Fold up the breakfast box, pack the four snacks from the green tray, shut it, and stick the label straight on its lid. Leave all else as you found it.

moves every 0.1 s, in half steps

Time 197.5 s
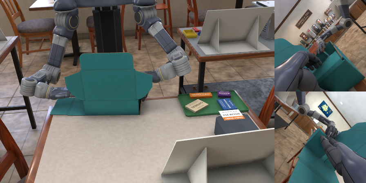C530 R428670515557582491582443505030t555604574i527643597m504653602r483645598l460623585e375664587 L488653510451586486587548489071t515503624i521415626m504417625r488416622l474418611e545644582

Rl499495505 L496508500497496474500i500504500m500505500r500505500e513480495
L497508499500496475500i500505500m500505500r500505500
L497510499500496475500i500505500m500505500r500505500
L497510499499496473500t500493501i500502500m500501500r500504500
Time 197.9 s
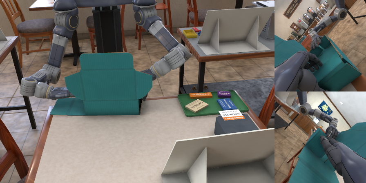C530 R428670515557582491582443505029t555604574i527643597m504653602r483645598l460622586e375664587 L488655509467593485594532492067t515502624i521418626m504422625r488422622l473410609e547640581

L499512498500494475500t500491501i499503499m500501499
L501514497499494478500
Rl500496504 L504516498499496478500
L505516497499496478500t500497500m500502501
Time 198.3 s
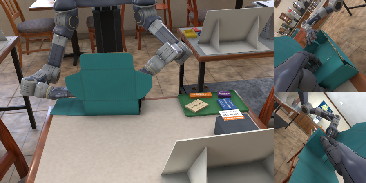C530 R428670515557582491582443505029t555604574i527643597m504653602r483645598l460622586e375664587 L488656509486597483599514495060t515495625i521418625m504422624r488425622l473410609e548637579

Rl500496503 L505518497501496477500i500504500
L507522496502496478500t500499500
L511526494500496479500
Rl499498502 L509516495500496484500t500496500i500505500m500504500r500502500
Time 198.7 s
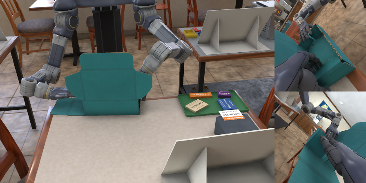C530 R428671515557582491582443505030t555604574i527644596m504653602r483645598l460621586e375664587 L489659509499598482600501496059t515494625i521419625m505422625r488425622l473410609e548634577

Rl499499502 L505506502500496487500t500496500i500504500m500504500r500503500
L504504503501498488500t500495500i500504500m500504500r500504500
L505504502501498490500t500496500i500504500m500505500r500504500e503486494
Rl499496505 L503504501501498493500t500496500i500505500m500505500r500504500
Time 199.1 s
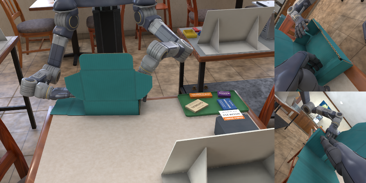C530 R428671515557582491582443505030t555604574i527644596m504653602r483645598l460624584e375664587 L491661508509598483600490499049t515489625i521424625m504426625r488429622l473410609e548632576

Lt500495499i500505500m500506499r500504500
Ri506492509l499495506 L501500502t500495499i500505500m500505499r500504500
R500500500500500500500 Lt500495499i500506499m500506499r500505500
L500500500t500496500i500506500m500506500r500505500
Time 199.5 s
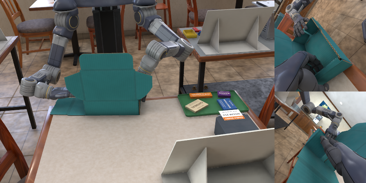C530 R428670515558581491581442504029t555604574i528643598m504653602r483645598l460622586e375665587 L491661508511598482599489499038t515484624i521430625m504431625r488434622l473410609e548632576

Ri505492508l500496504 Lt500496500m500506500r500505500
Ri503494506l500496504 Lt500496500i500504500m500505500r500504500
Lt500495499i500505499m500505499r500504500
Ri502495504l501498502 Li500505499m500505499r500504500
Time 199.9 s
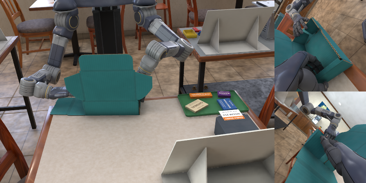C530 R428669514558581491581442504028t555604574i530641600m504653602r483645598l460620589e375664587 L491661508511598483599489499030t516480624i521434625m504436625r488438622l473410609e548631576

Ri502495504 L501500502t500496499m500505499r500504500
Ri501496503 Lt500496500i500504500
R506514506501498506500i501498502l501499501 Lt500494500i500504500m500504500r500503499
R509524509499496512500i500498502l501500500 L504498503499500498500t500493499i500504499r500503499
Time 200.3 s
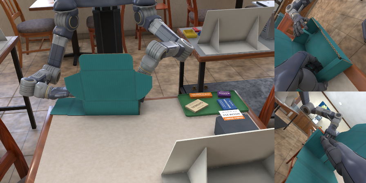C530 R428670514558581491581442505028t555604574i529639601m504653602r483645598l460621588e375665587 L491661508511598483599489499023t516477624i521439625m504440625r488441622l472410609e548631576

R510532510500496513500i500498502l500500499 L508498502t500490498i500505499m500505499r500504499
Ri502496504 L508498502500500504500t501490498i500506499m500506499r500504500
R506524506i505494507 L507498501500502509500t501491498r500504500
R506522506500498509500i506494507l499498503 L507498501499502512500t501491498i500505499m500505499r500504500
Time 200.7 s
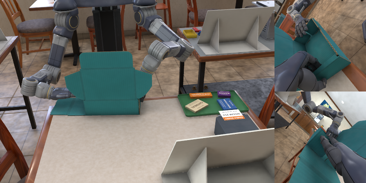C530 R428671515556583491583445505031t555604574i523646593m504653602r483645598l461624583e376665587 L492661509508598482600491499010t515470623i521445624m504445625r488445622l472410609e549632577

L508498502500502516500t501490498i500505499m500505499r500504498l500501500
Ri507493508 L510496501500504521500t501490498i500506498m500506498r500505498
Ri507493509l498496505 L509496500501504522500t501490498i499507498m500506498r501505498
Ri508492510l498495506 L506496499501502518500t501489496i499508497m500507497l500502500
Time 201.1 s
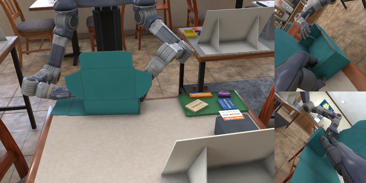C530 R428672515555583491583445505031t555604574i523647591m504653602r483645598l461626581e376665587 L493660509494598483600506496005t516466623i521446624m504446625r487446622l472411609e549636580

Ri508491511 L506496499501502511500t501488496i499509497m500508497r501506497
Ri509490512l498494507 L504498500501500506500t501486496i500510497m501509497
R505520504i509490512l498494507 Lt502486496i500511496m501509496l500502500
Ri510489513l498493508 L504498500t502483495i499512496m501510496
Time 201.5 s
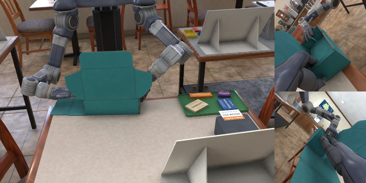C530 R428671515555583491583445505031t555604574i523647592m504653602r483645598l460625582e376665587 L493660509488598484599512495004t516466623i521447625m504447626r487447622l472413609e549637580

Ri510487514l499493508 L504498500498500501500t502481494i498512495m500511495
Ri511486515l499492508 Lt502480493i498513495l500502500
Ri511485516 Lt502479492i499515494m501512494r501506497
Ri511485515l498493507 Lt503478491m502513493
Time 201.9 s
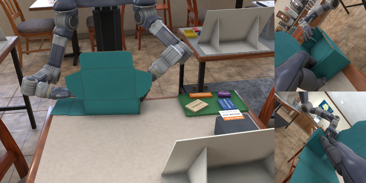C530 R428671515556582490583444505031t555604574i525646594m504653602r483645598l460622586e376665587 L493660509487598483599512494004t515466623i520447625m502447626r487447622l472416609e549637580

Rl498494506 Lt503477491i500516493m503513493l500502500
Ri511484515l498494506 Lt503476490
Rl498495505 Lt503475489i500517492m504514492l500502500
Ri512487512 Lt503474489m500514493l500502500
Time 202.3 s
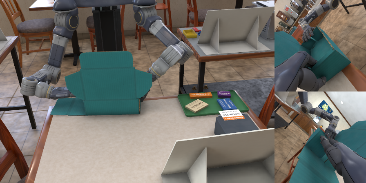C530 R428670515556582491583444505029t555604574i526643597m504653602r483645598l460621587e376665587 L493660509487598483599512494003t516466623i520448625m505448626r488447622l472418609e549637580

Ri512487512l498496504 L504498498t502473488i499518491m500514492
Lt503472488m502515492l500502500
Ri511487512l498496504 L504500500492498498500t502475489i497516492m503514492l500502500
Ri511485513 L506504503480498497500t501480493i498513494m503512493r501505498
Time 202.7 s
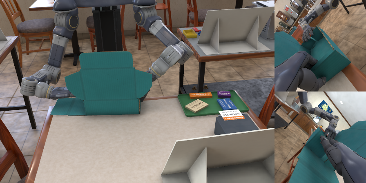C530 R428670515556582491583444505030t555604574i527645596m504653602r483645598l460622586e376665587 L493660509487597481599512494003t516466623i523448625m502448626r488447622l472420609e549638581

L507508508470498498500t501484495i497511495m502511494l501502500
Rl499496504 L507508508463498499500t498486495r500503499e514538551
L506508506462498500500t499488496i498509496e511540553
L506510506462498500500t499490497i499508497l500501500
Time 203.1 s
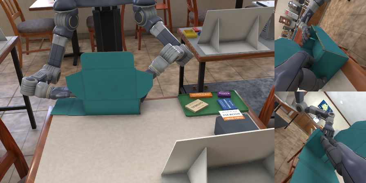C530 R428670515556582491583444504029t555604574i527642598m504653602r483645598l460622586e376665587 L494661510487590458599510492004t516467623i521448625m501448627r487447622l473422609e552646591

Ri510488511l499497504 L506510506463498499500t499491498
L506510503466498500500t499492498i499507497m503510494
Ri510488511 L506510503468500499500l500501500
Rl499493507 L506512503469500501500t500492498m503509495
